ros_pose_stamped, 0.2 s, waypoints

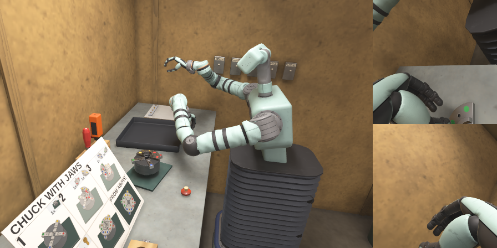R 607 -197 385, 83 6 -56, 56 -20 80, 20, tips 13 23 104, 18 56 105, 3 56 105. L 440 -70 83, 0 1 -100, 52 85 1, 20, tips 12 -23 105, 18 -55 106, 4 -56 105. Base. Camera 304 1173 678, 12 -90 -41, -99 -15 6
right_pose: {position: {x: 0.6073, y: -0.1971, z: 0.3848}, orientation: {x: 0.675, y: 0.568, z: 0.382, w: 0.274}}
right_gripper: {position: 0.0204}
right_thumb: {thumb_x: 0.0125, thumb_y: 0.0230, thumb_z: 0.1045}
right_index: {index_x: 0.0177, index_y: 0.0557, index_z: 0.1050}
right_middle: {middle_x: 0.0031, middle_y: 0.0561, middle_z: 0.1049}
left_pose: {position: {x: 0.4403, y: -0.0701, z: 0.0834}, orientation: {x: -0.269, y: -0.963, z: -0.003, w: 0.002}}
left_gripper: {position: 0.0196}
left_thumb: {thumb_x: 0.0124, thumb_y: -0.0235, thumb_z: 0.1048}
left_index: {index_x: 0.0177, index_y: -0.0554, index_z: 0.1056}
left_middle: {middle_x: 0.0036, middle_y: -0.0558, middle_z: 0.1049}
base: {forward: 0.0000, left: 0.0000, turn_left: 0.000}

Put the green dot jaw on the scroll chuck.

right_pose: {position: {x: 0.6075, y: -0.1966, z: 0.3849}, orientation: {x: 0.675, y: 0.569, z: 0.382, w: 0.274}}
right_gripper: {position: 0.0209}
right_thumb: {thumb_x: 0.0126, thumb_y: 0.0226, thumb_z: 0.1043}
right_middle: {middle_x: 0.0031, middle_y: 0.0566, middle_z: 0.1049}
left_pose: {position: {x: 0.4400, y: -0.0708, z: 0.0645}, orientation: {x: -0.267, y: -0.964, z: 0.001, w: -0.001}}
left_gripper: {position: 0.0197}
left_thumb: {thumb_x: 0.0124, thumb_y: -0.0232, thumb_z: 0.1049}
left_index: {index_x: 0.0177, index_y: -0.0556, index_z: 0.1057}
